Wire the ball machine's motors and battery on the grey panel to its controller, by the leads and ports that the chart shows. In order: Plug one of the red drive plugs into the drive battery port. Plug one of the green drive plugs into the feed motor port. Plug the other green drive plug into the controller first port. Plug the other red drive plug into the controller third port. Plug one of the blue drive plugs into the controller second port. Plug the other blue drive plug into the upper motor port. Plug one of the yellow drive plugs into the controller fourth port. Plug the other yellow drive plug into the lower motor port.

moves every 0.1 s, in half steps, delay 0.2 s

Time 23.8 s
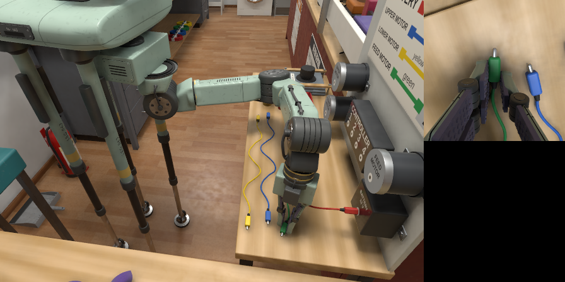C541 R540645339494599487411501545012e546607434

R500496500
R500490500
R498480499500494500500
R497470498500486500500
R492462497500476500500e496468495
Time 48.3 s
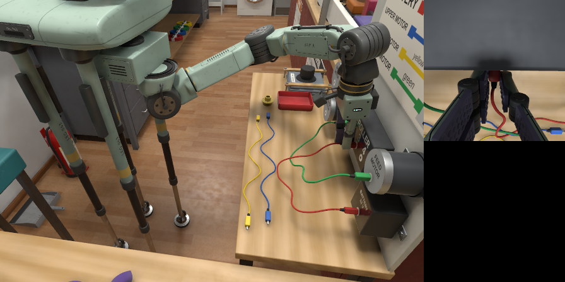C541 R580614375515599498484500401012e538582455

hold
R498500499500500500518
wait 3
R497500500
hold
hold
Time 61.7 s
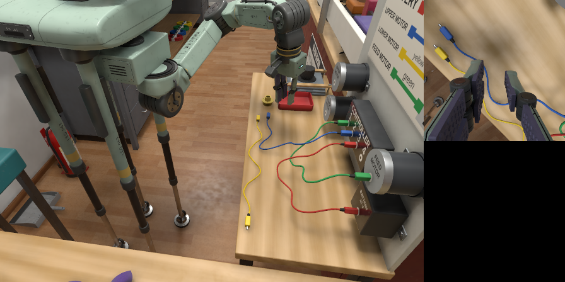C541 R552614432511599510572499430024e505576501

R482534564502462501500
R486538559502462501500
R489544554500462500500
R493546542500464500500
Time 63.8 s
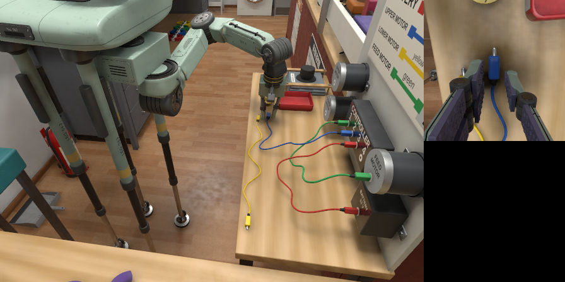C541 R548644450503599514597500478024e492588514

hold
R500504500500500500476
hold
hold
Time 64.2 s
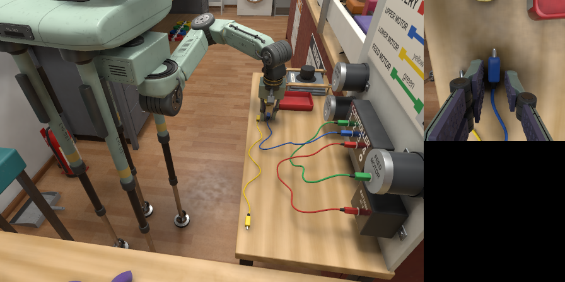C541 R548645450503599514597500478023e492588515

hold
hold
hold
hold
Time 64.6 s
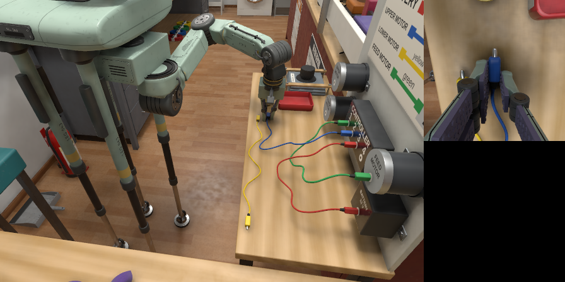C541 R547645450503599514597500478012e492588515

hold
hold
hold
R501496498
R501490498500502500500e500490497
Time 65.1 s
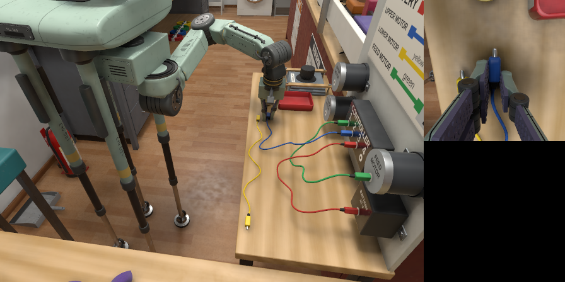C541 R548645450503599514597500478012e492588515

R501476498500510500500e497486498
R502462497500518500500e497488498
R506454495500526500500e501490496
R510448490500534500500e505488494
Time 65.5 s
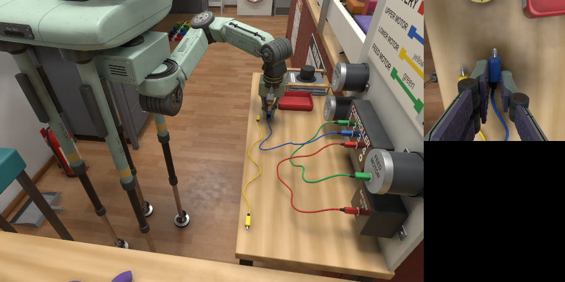C541 R548639450505599513595500468012e492586514

R512448487500538500500
R512448484500538500500
R513450482500538500500
R516452482500538500500
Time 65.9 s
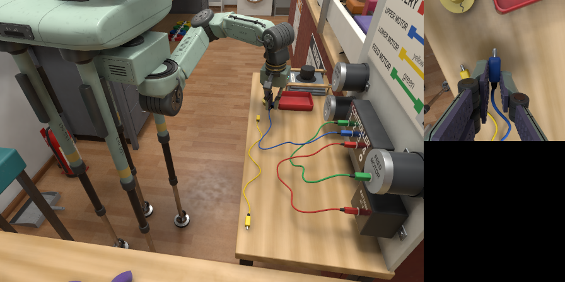C541 R550629447508599512584500446012e494584512

R519452482500538500500
R520454480500536500500
R521454478500536500500
R521456478501536498500e523486480
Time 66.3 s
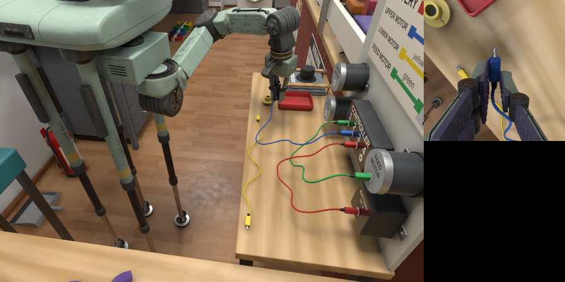C541 R555617442511599508564500423012e499583509

R524456478501538498500e524486478
R525456476500538500500e528490476
R528460476500538500500e531494476
R531462478501538498500e529494474
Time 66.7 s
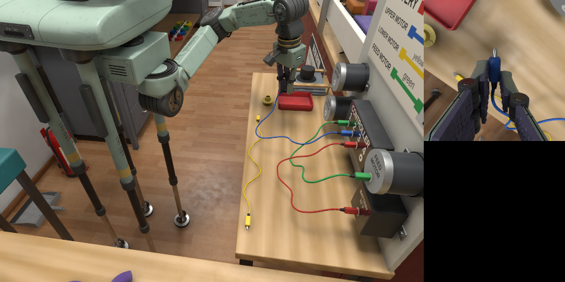C541 R559609438513599506543500410012e504581504

R535464476501538498500
R537468478500536500500
R541474478500536500500e516478475
R543482482500536497500e510474477
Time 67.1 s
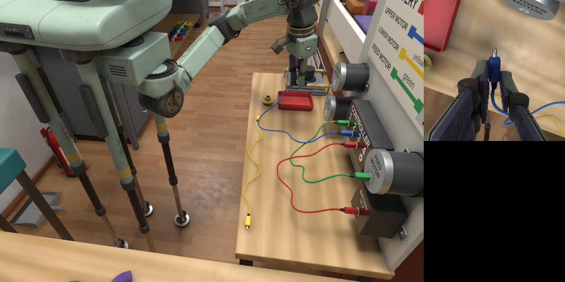C541 R566601433514599502516500401012e511580498

R540488487500536497500e514492481
R534496491498534499500e519508484
R525502494500524500500
R515502496501512498500
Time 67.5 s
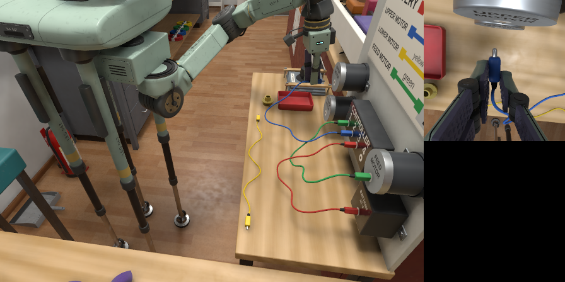C541 R575598430514599498489500401012e515578494

hold
hold
hold
R507500498
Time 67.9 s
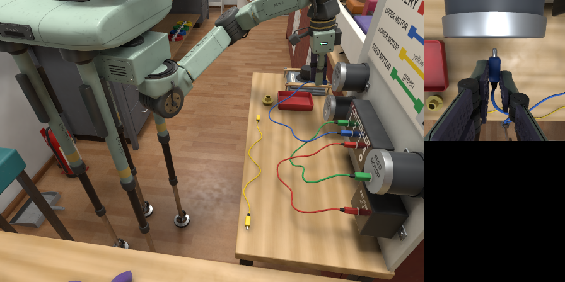C541 R577599430515599498484500401012e516578493

R514500498
R517500498
R515498496
R517498498
R518500496
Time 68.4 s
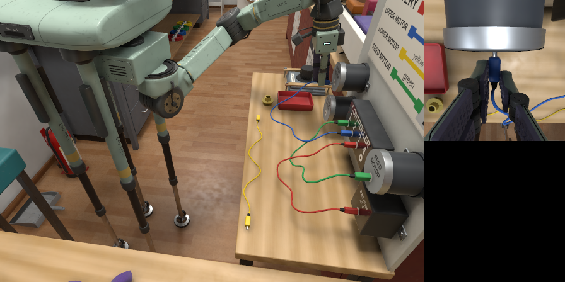C541 R580598429514599498484500401012e518578491

R520500497
R521500496
hold
hold
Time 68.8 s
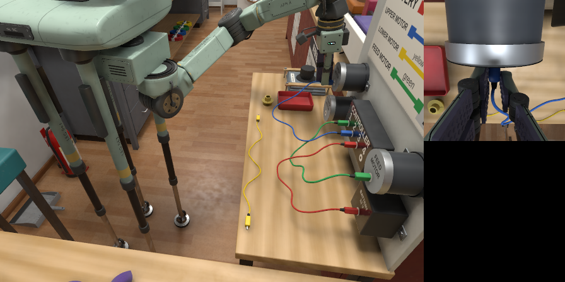C541 R582598429513599498484501401012e519578489

R504502498
R497500500
R497500500
hold
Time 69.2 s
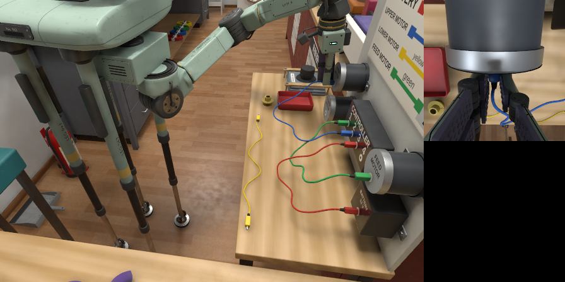C541 R582598429514599498484501401012e519578490

hold
R498500499500502500518
hold
hold
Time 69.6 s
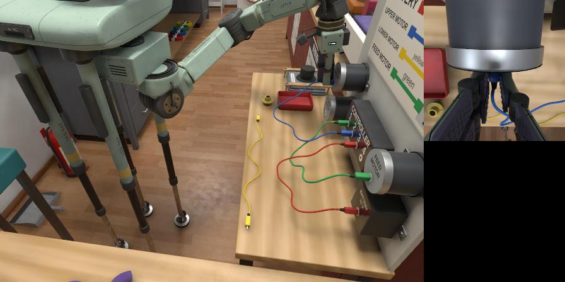C541 R582598429515599498483501401013e519579490

hold
hold
hold
R497496500
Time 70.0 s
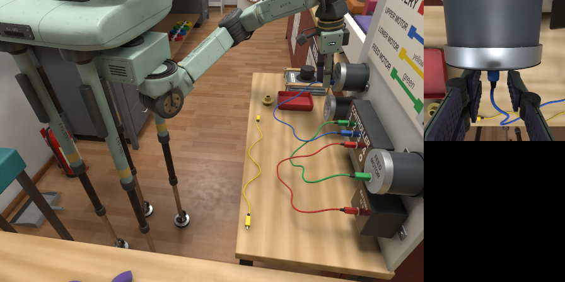C541 R582598429515599498483500401030e519579490

R491488498
R479476492499504502500e490484500
R461468478499510502500
R446468462500520500500
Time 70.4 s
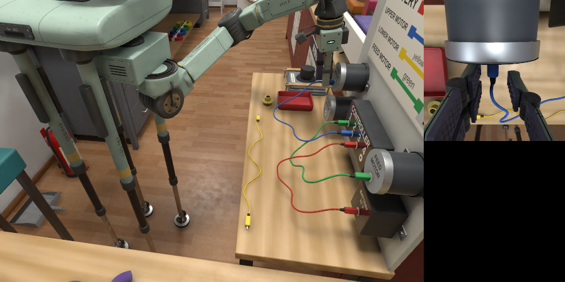C541 R578595427514599497481500402030e518577490

R435476446500530500500
R432486437500536500500e506494489
R432494431500536500500e509494484
R432500427499538502500e516498479
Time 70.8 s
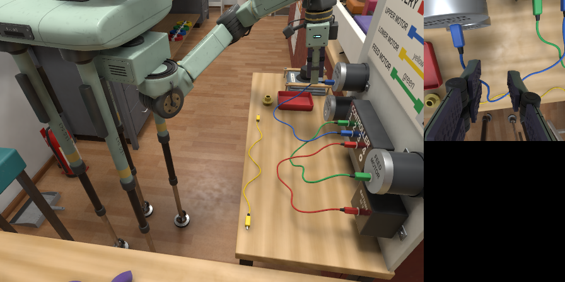C541 R566591418514599495463500407030e518575488

R435508426499538502500e522502474
R438512426499536502500e526504469
R439516424500536503500e528504463
R442522424500536503500e530504460
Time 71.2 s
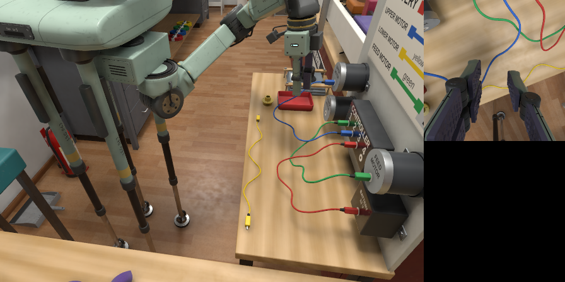C541 R550592400512599491437500423030e522575483

R443526422500538500500e531506456
R446528422499538502500e530508453
R448532423499538502500
R452534424499536502500
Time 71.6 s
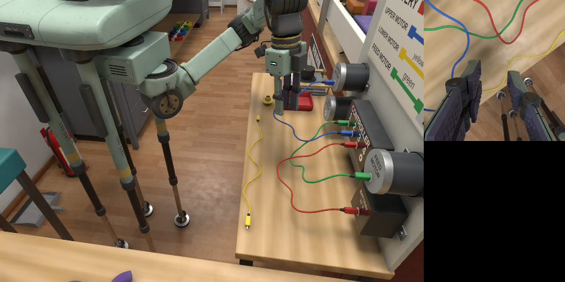C541 R539597385509599489419500441030e528575473

R455538424500536500500
R456542425500536500500e527512440
R458548426499536502500e526516439
R462550427497536500500e526522439
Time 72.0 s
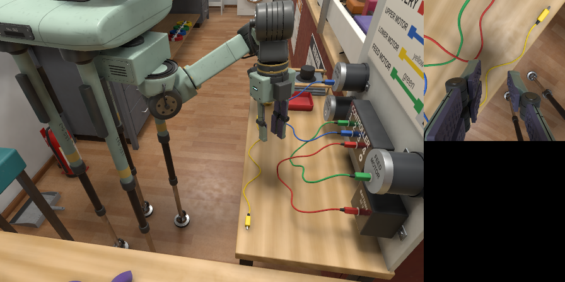C541 R529605369505599488406500465030e534578460

R466554429497536500500e525526436
R468560433500536500500e522530437
R472564437500536500500e520536440
R478562446497536500500e517538450
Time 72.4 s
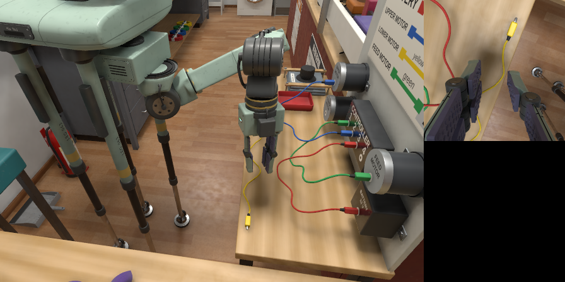C541 R521619352501599487400500494030e540583446

R486556462497534500500
R491546478498528499500
R497532490500516500500
R500516497500506500500
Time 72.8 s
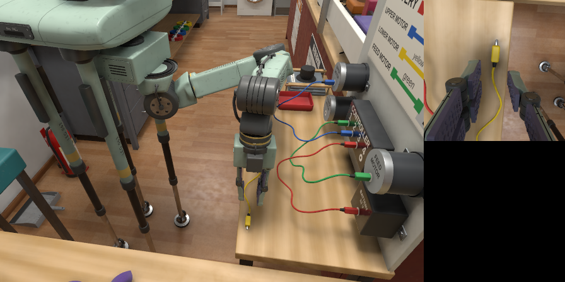C541 R518630345498599487401500517030e543591438

hold
hold
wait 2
R500516500
R500532500500502500500
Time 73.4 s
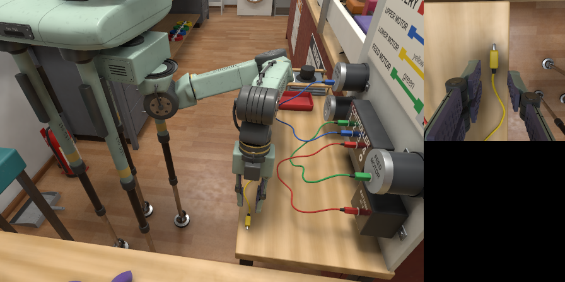C541 R518631345497599487402500518030e543592437

R501546498
R501548498e504518508
R500542500
R500532500
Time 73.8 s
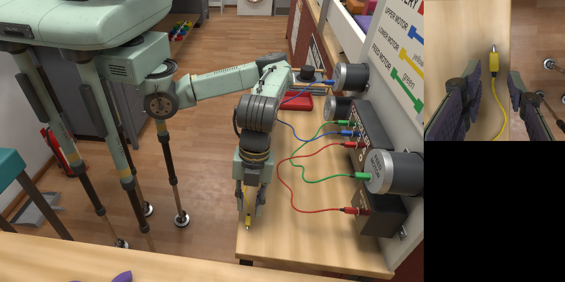C541 R518640345497599487402500519030e544596438

R500522500
R500514500
R500508500
hold
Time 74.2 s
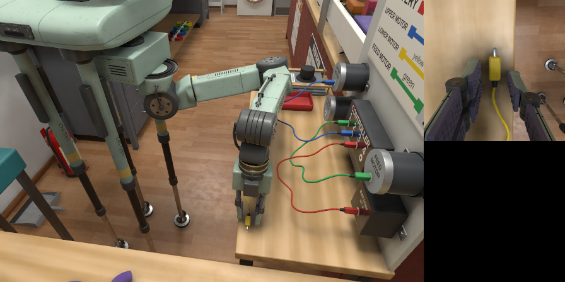C541 R518645345497599487402500519030e544599438

R500504500
R500504500499502502470
hold
hold
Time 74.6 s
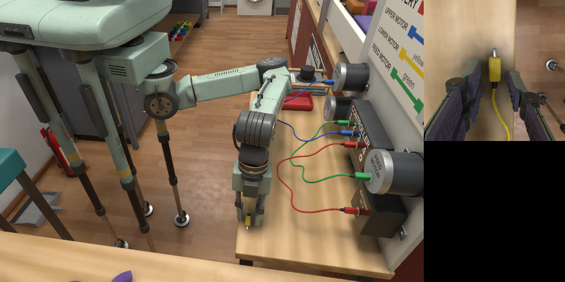C541 R518645345498599486402500520028e544599439

R497504500
hold
hold
hold
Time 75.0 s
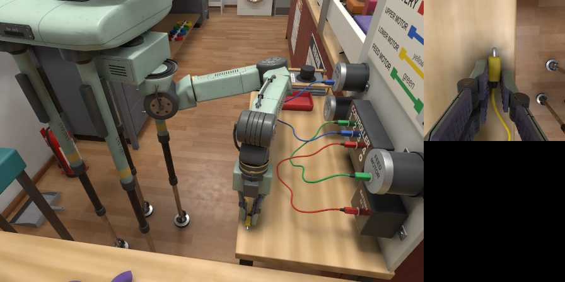C541 R518645345497599486402500520013e545599439

hold
hold
hold
R498494499
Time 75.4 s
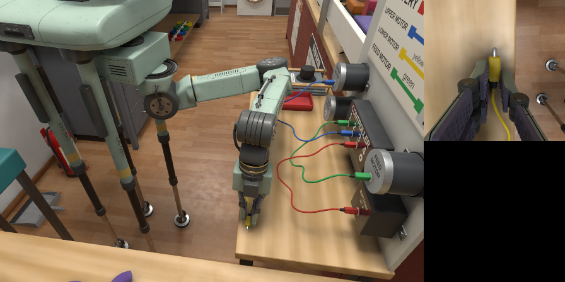C541 R518645345497599486402500520012e545599439

R500484500500498500500
R502466501500492500500
R503450502500482500500
R506438505500474500500e491458506
R510430507500466500500e487448508
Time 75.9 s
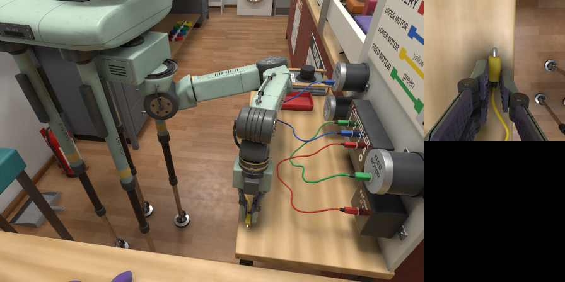C541 R518640345497599486401500516012e544596439

R512428511500464500500e486450509
R515426514500464500500e484452511
R519432514500464500500e483454512
R522434517502462501500e482454514
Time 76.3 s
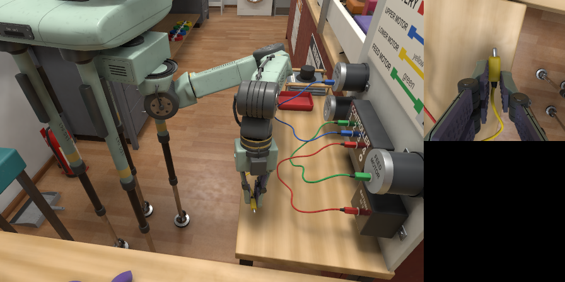C541 R521623347502599485401500488012e541585441

R527434520500462500500
R532436524500464500500
R537444528500464500500
R544454531501464498500
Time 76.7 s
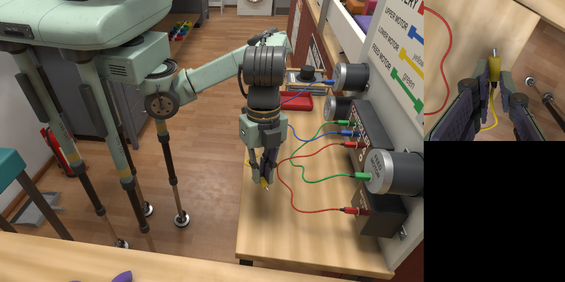C541 R526611351505599486407500464012e537577445

R553466532501464498500e482476527
R561478536500462500500e484480531
R565494534500462500500
R566508529500464500500
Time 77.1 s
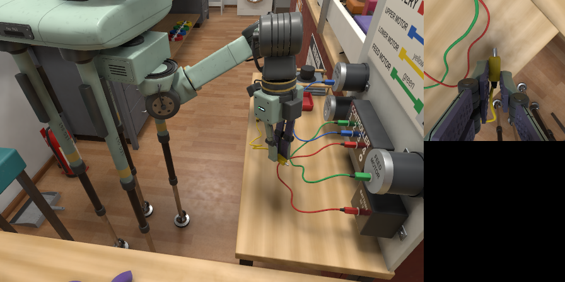C541 R536602357509599488420500440012e534572450

R566522525500464500500
R567530520501462498500
R566532515501462498500e499502504
R564530511500464497500e499502502
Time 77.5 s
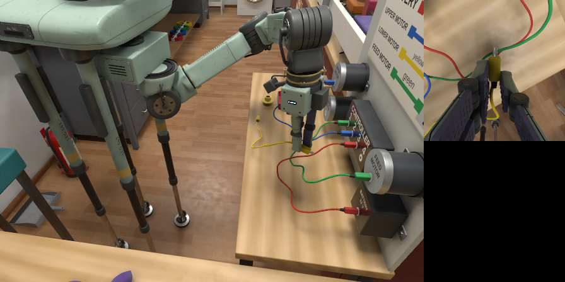C541 R550604363511599491439499421012e534573454

R565530506498464499500e508514493
R563526502498464499500e520532483
R554520498501466498500e518526479
R544514495501468498500e508510479
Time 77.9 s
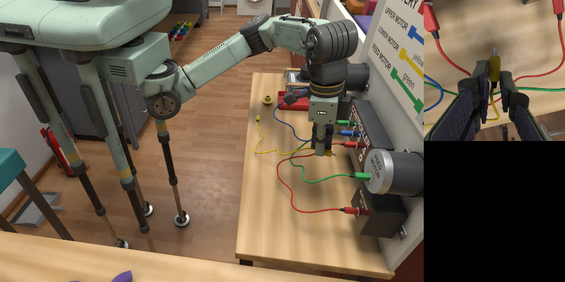C541 R564611365513599494463499407012e536576452

R531508496501478498500e502500484
R520504497498488499500
hold
hold
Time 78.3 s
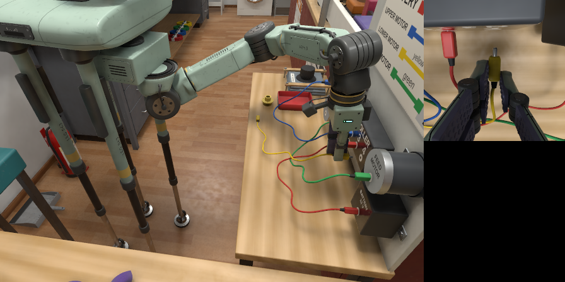C541 R573613365514599498483500402012e537577449

hold
hold
R507500498
R512500497
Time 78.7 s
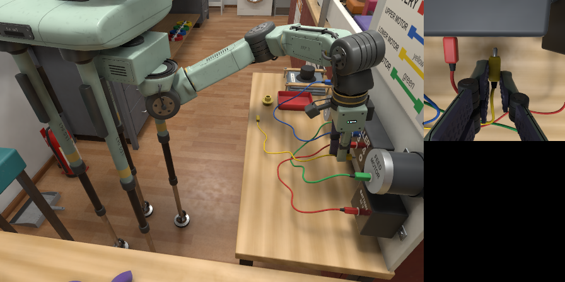C541 R573613365514599497484500401012e537578449

R515500496
R515500496
R517500498
R518500496
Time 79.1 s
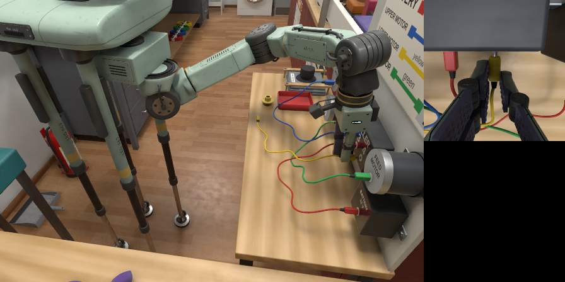C541 R576613364514599498484500401012e537578447

R519500494
R521500496
R518502496
hold
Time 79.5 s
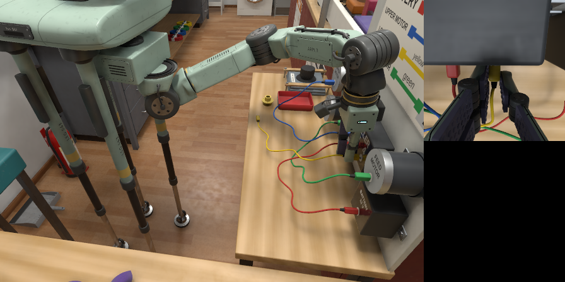C541 R578613364513599498484500401012e538579445

R504502498
R498502499
R496500499
hold
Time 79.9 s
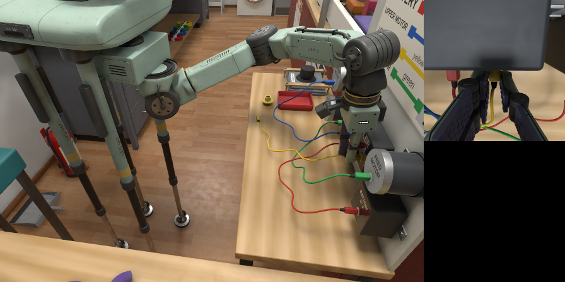C541 R578613364514599497484500401012e538579446

hold
R498500499500502500518
hold
hold
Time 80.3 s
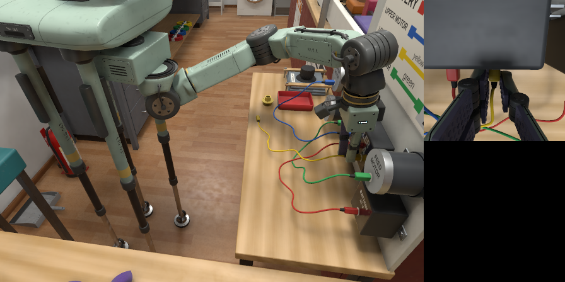C541 R578613364515599497483500401013e538579446

hold
hold
hold
R496496502
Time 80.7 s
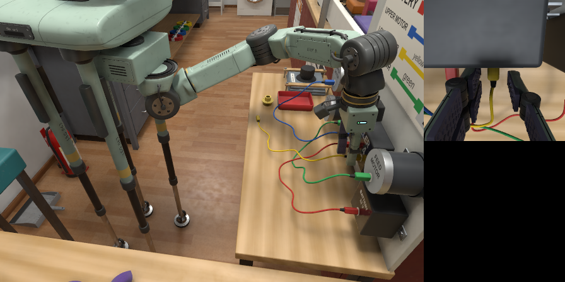C541 R578613364515599497483500401030e538579446

R492490504
R481484508500496500500
R467478518502488501500e486476519
R453478530502480501500
R442480541500470500500
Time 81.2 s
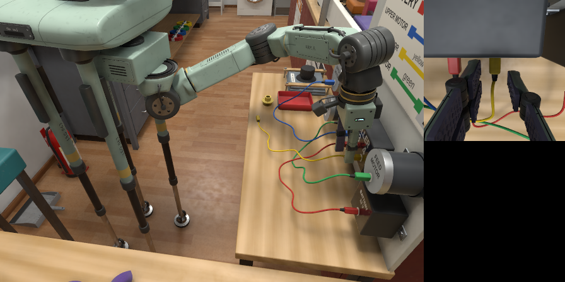C541 R574610366515599498487500401030e536576449

R438486549500464500500
R439492552502462501500e473478552
R436496555500462503500e470478553
R438498556500462503500e482498551
